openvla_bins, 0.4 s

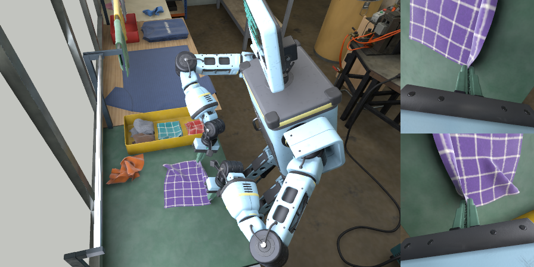R -5 125 1275, -32 72 61, -91 -6 -40, 2. L 46 270 1149, -34 64 69, 91 6 40, 2. Base. Camera 1086, 2 -66 -75

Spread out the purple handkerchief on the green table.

149 134 142 137 142 116 12 149 134 143 130 143 115 9 128 128 128
